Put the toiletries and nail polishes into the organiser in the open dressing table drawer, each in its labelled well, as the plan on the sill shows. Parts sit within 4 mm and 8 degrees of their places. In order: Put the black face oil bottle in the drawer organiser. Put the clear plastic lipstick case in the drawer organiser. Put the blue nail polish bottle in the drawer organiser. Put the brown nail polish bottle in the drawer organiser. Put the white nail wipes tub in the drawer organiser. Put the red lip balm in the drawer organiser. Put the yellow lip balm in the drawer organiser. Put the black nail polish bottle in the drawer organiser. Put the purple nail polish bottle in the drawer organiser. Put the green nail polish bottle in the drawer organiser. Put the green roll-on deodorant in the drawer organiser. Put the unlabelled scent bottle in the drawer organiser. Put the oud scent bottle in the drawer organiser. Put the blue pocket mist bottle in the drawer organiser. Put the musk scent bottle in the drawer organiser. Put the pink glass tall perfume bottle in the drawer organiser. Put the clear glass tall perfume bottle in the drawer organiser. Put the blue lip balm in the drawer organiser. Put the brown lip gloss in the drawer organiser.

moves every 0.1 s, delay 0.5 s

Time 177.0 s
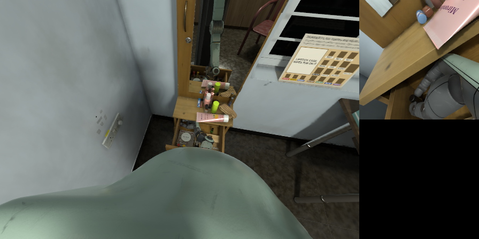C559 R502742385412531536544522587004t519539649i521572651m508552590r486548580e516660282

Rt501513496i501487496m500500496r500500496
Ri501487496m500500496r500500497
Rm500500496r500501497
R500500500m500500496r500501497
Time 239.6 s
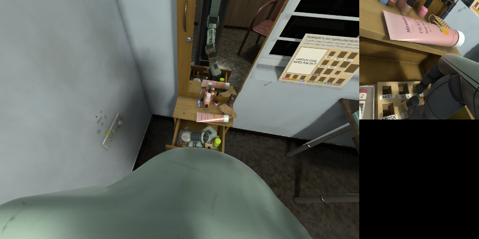C559 R540735351500600501577499564015t520532649i520581650m508552589r486548580e499668244

R535466525505508501500t499501500i500498500m500501501r501500500
R536472529505508501500t500504499i500497499m500501500r500500499
R536481534504507502500t500498500i500501500m500500501r500500501
R536489539503506502500
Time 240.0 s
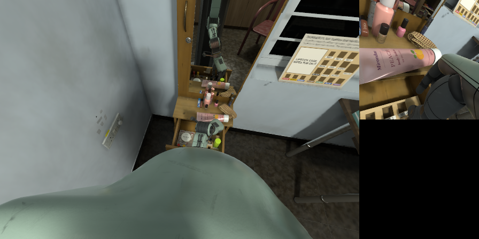C559 R549717357499600507583497555015t520532649i520581650m508552589r486548580e501668251

R535495541503506503500i500501501
R533498540504505503500
R525499533504504502500
R516499524503503501500
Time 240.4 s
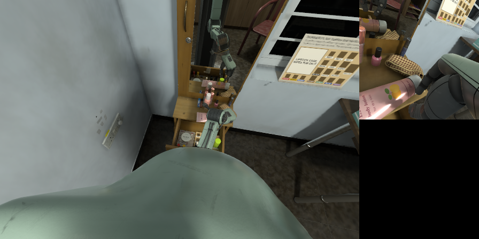C559 R565702368498599515589495545010t520536648i521578650m508553589r487548579e508666265

R508499513
hold
hold
hold
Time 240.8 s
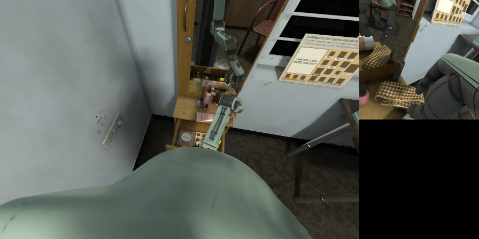C559 R580699386494598520593498537012t520534648i521578650m508552590r487548580e518658283

hold
R502501507503504501500
R506501513505507502500
R507500518507509503500
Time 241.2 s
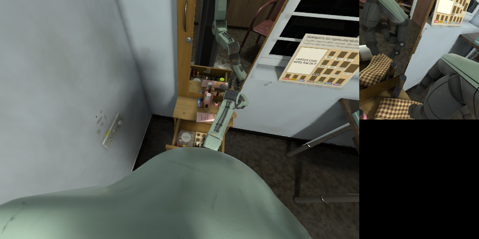C559 R585698393494597522594498534012t520534648i521578650m508552590r487548580e522655290

R505500520507510503500
R502500518506508502500
R499500513505505501500
R499500510504503501500
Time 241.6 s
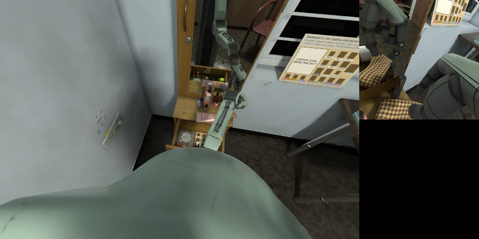C559 R585698394494597524595498532012t520534648i521578650m508552590r487548580e522654290

R499500507502503501500
hold
hold
hold
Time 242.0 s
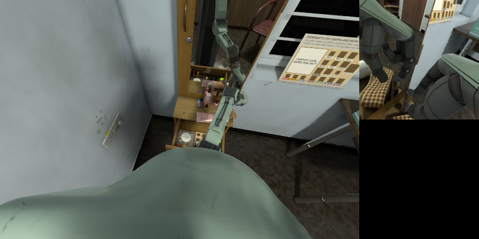C559 R587699402493594534598500519012t520534648i521578650m508552590r487548580e524651296

Rt500503500i500496500
Rt500504500i500495500
Ri500495500
Rt500503500i501495500
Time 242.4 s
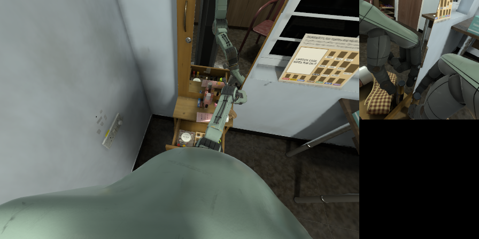C559 R587699406494592538599500515012t520534648i521578650m508552590r487548580e524650298

Rt500503500i501495500
Rt500500501i500499500
Rt500503499i500495498m500500499r500500499
Rt500508498i501491497m500500496r500500497
Rt501513496i502488496r500500496
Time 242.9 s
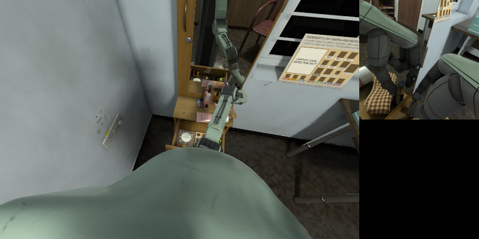C559 R587698406494592538599500515006t520538648i521574650m508552590r487548580e524650298

Rm500500496
Rt501513496i502489496m500500496r500500497
Rm500500496r500500497
Rm500500496r500500497
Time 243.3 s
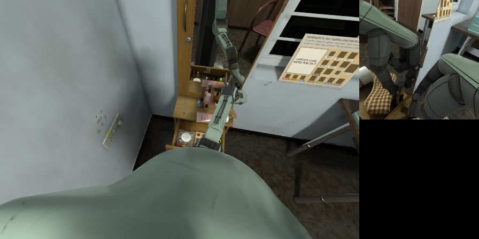C559 R587698406494592538599500515005t520538649i521571650m508552590r487548580e524650298

Rm500500496r500501497
Rm500500496r500501497
R500496500501500499500
R502491498501501497500m500501497r500501497
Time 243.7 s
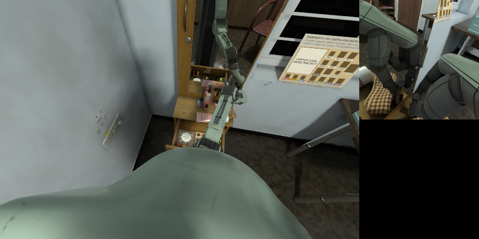C559 R587699406494592538599500515003t520539648i521570650m508552585r487548576e524650298

R503484493501503494500
R503475489501504491500
R497472481499503491500m500501499r500502499
R486473471496503493500
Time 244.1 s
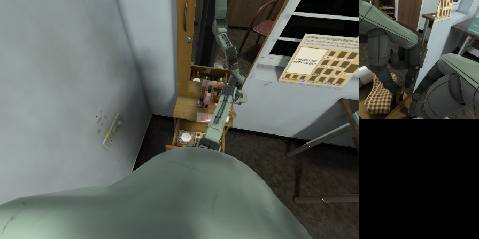C559 R587699406494592538599500515002t520540648i522570650m508553579r487549571e524650298

R476481463493502496500
R470488461491501499500
R468494461490500501500
R466499462491500502500
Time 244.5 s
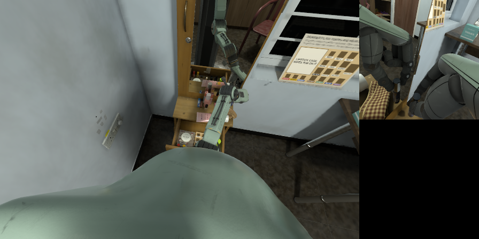C559 R588691403503592539599492511003t520540648i522570650m508554576r487550568e521652295

R465507464493500503500
R465516468495499504500
R465526474497499504500
R466534479500499504500
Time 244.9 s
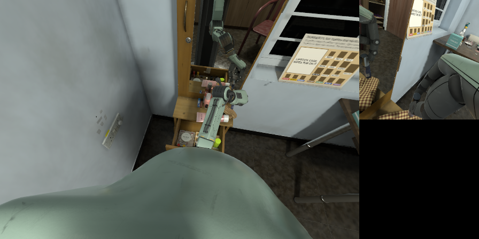C559 R579682388511594532598485509003t520540648i522570650m508554576r487552568e514658286

R468539484503499504500
R469541488504499504500
R469542491505498504500
R469542492506498504500
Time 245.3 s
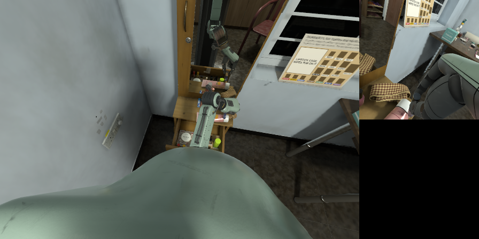C559 R564685372508597523599490511003t520540648i522570650m508554576r487552568e508663274

R470540493506499504500
R472538494506499504500
R478532495505498503500
R484523497504498502500
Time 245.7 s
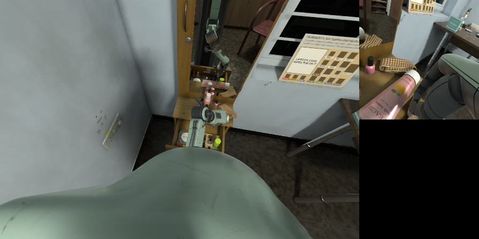C559 R550701365502597526599494512003t520540648i522570650m508554576r487552568e502667260

R490513498
R496505499501500501500
hold
hold
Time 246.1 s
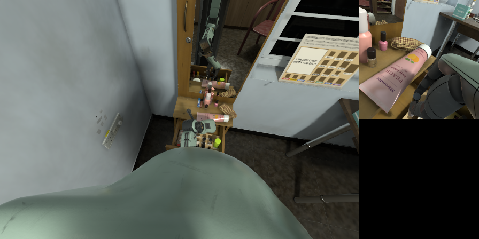C559 R536719362497594534599498514003t520540648i522570650m508554576r487552568e499668249

R501502499
R501504499
R500504500
R500504500
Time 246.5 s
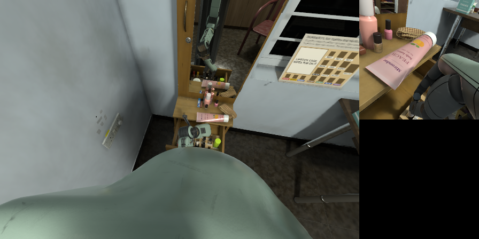C559 R531725361495592538599499515003t520540648i522570650m508554576r487552568e499668246

R500504500
R500503500
R500501500
hold
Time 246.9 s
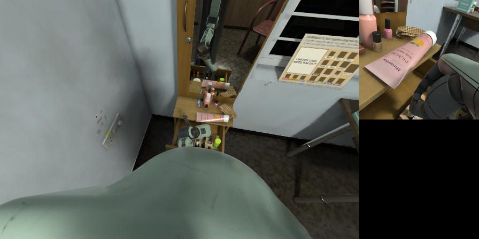C559 R531726361494592538599500515003t520540648i522570650m508554576r487552568e499668245

hold
R500504500
R500507500
R500507500
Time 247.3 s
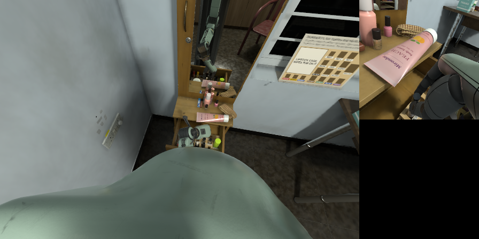C559 R531728361494592538599500515003t520540648i522570650m508554576r487552568e499668246

R500506500
R500504500
hold
hold
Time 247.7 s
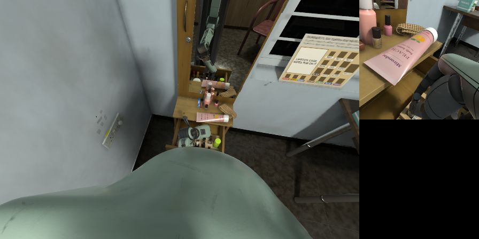C559 R531729361494592538599500515003t520540648i522570650m508554576r487552568e499668246

R500500500
hold
hold
R500501500
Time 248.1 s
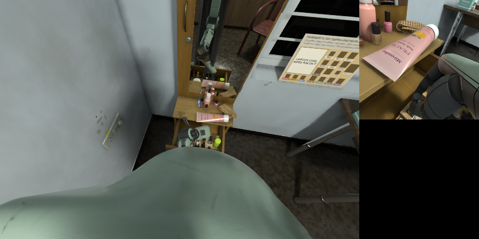C559 R531732361494592538599500515003t520540648i522570650m508554576r487552568e499668246

R500503500t501509498i501492498
Rt500503499i500497499
Rt500499500i500501500
hold
Rt500499500
Ri500501500
Rt500497500i500503500
Rt500496500i499504500
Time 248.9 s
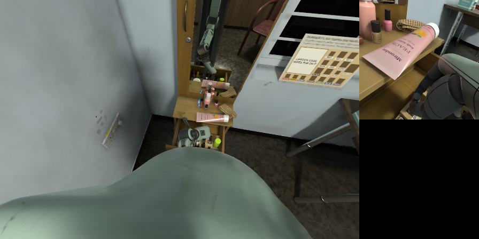C559 R531733361494592538599500515004t520540648i521571650m508554576r487552568e499668246

Rt500497500i499504500m500499502r500499502
Rt500499500m500501505r500498506
Ri500502500m500500506r500497508
Ri500501500m500497507r500498508
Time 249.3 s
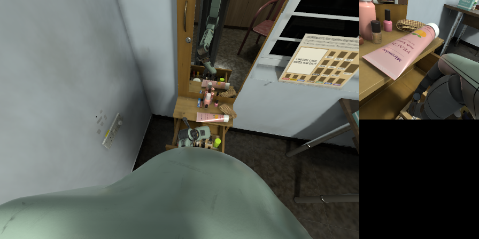C559 R531732361494592538599500515006t520538648i522572650m508554576r487552568e499668246

Rm499498507r500499506
Rm499499506
Rm500501504
R500499500t500498500i500502500m500500503
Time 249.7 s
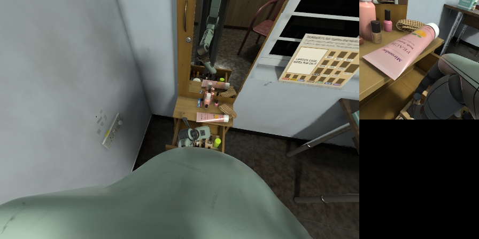C559 R531732361494592538599500515012t520534648i521577650m508554578r487551570e499668246

R500492498499501500500m500500502
R501483497499502499500
R502471498498503498500i499500500
R503460501497504498500
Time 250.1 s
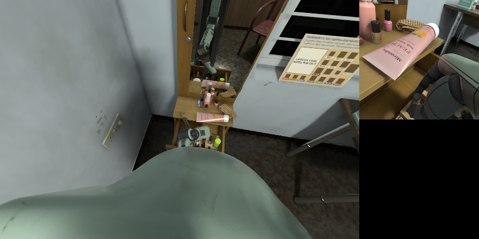C559 R531732361494592538599500515011t520534648i521578650m508552587r487549579e499668246

R505454508495505497500
R508454516494506496500
R511460528493507497500
R513469538492506498500
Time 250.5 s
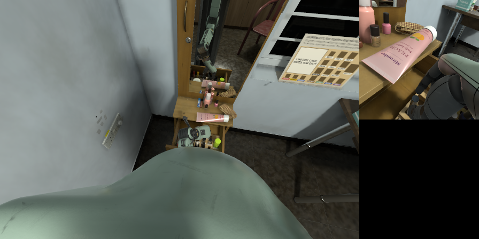C559 R532729360495593537599500514014t520533648i521580650m508552590r487549579e499668246

R514482544492504500500
R514493545493503501500
R511500537495502502500
R507502527497501502500
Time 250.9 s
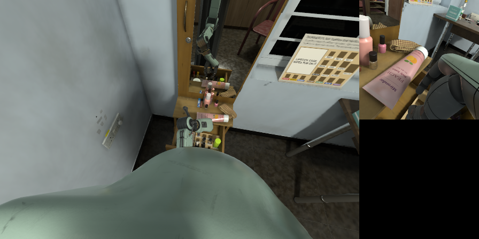C559 R534710363502595532600495506014t520533648i520580650m508552590r487549579e499668254

R503501514
R501500504500500500500
hold
hold
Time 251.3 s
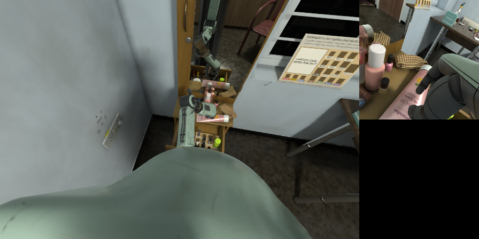C559 R539702378505597522600495500014t520533648i520580650m508552590r487549579e501662280

R502503510499500501500
R504507520498500501500
R504509522497501501500
R502509519498501502500
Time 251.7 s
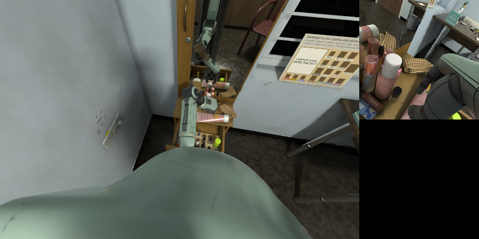C559 R542702388503598517600497499014t520533648i520580650m508552590r487549579e503658289

R501506515499500501500
R500504509
R499502505500500500500
hold
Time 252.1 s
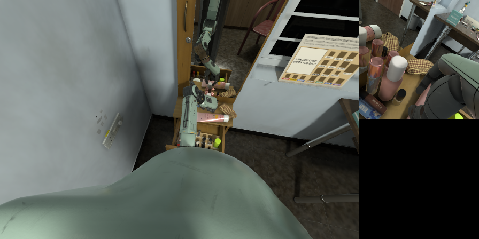C559 R543704392502599516600498499014t520533648i520580650m508552590r487549579e503655294

hold
Rt500501500i500498500
Rt500504500i501495500
hold
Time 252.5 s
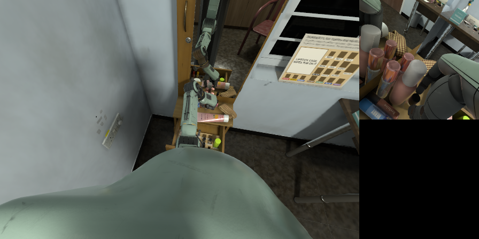C559 R544707399501599513600499498014t520533648i520580650m508552590r487549579e504650302

Rt500504500i501495500
Rt500503500i500495500
Rt500503500i500495500
Rt500501500i500497499
Rt500506498i501493497m500500498r500500498
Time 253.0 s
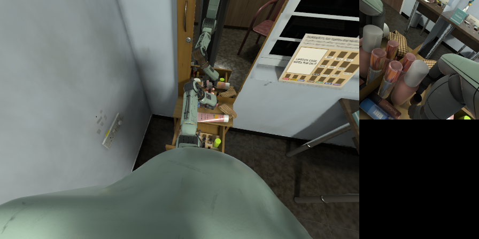C559 R543707399501599513600500498012t520534648i521578650m508552590r487549579e504650302

Rt501511497i502489496m500499496r500500496
Rt501512496
Rt502513497i502490497m500500496r500500497
Rt502512497m500500496r500500497
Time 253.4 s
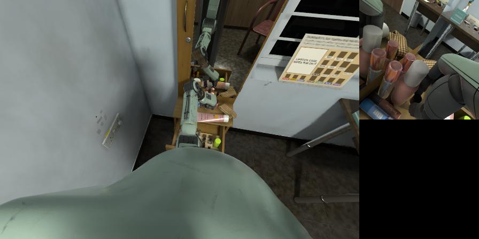C559 R543707399501599513600500498007t520537649i521573651m508552590r487549579e504650302

Ri501489497m500500496r500500497
Rm500500496r500501497
Rm500500496r500501497
hold
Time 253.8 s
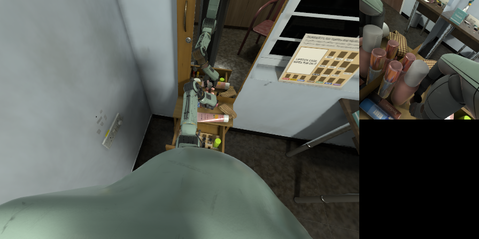C559 R543707399501599513600500498005t519538648i522571650m508552586r487549576e504650302

R498496497501499501500m500500497r500501497
R496491494
R491484490502497502500m500501498r500501498
R485477486503495504500
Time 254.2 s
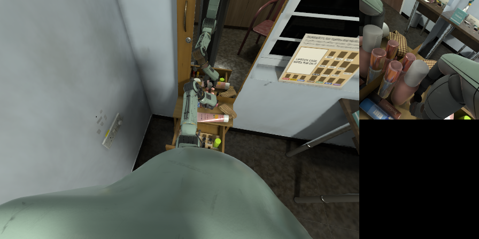C559 R543707399501599513600500498004t519538648i521572650m508552582r487549572e504650302

R482478476502493504500
R481482466500492503500m500501499r500501499
R484490458498491502500
R489498453497490502500
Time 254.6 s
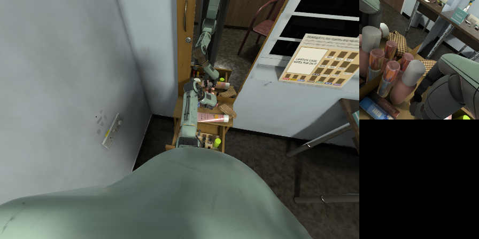C559 R542706398500599514600500499004t519538648i521572650m508552578r487551569e504652300

R492508452496490500500
R494518454496490499500
R495529460497491499500
R497538468498491499500
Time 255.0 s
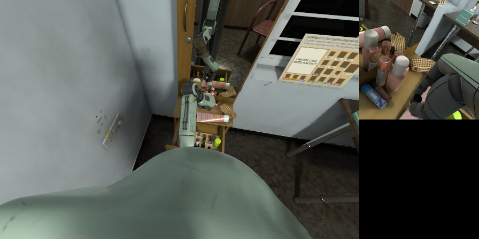C559 R535696388494598517600505509005t519538648i521572650m508553577r487551568e502659288

R498544475499491498500
R498547479500492498500
R498546484502492498500
R499544488503493498500
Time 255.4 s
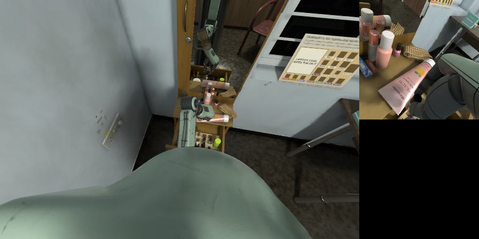C559 R531699367491599512597506523005t519538648i521572650m508554576r487552567e501666267

R500535493503494498500
R500525496502496499500
R500514498501498500500
R500505500
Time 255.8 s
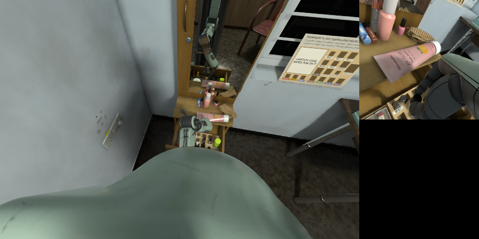C559 R529717355493599509593504536005t519538648i521572650m508554576r487552567e499668250

hold
hold
hold
hold
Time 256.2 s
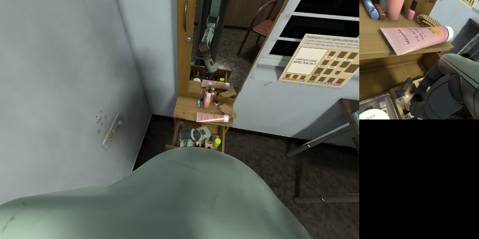C559 R529732352494599511590501544005t519538648i521572650m508554576r487552567e499668243

R500501500501500500500
R501503500502500500500
R501504500t504511497
R500504500
R500504500
R500504500
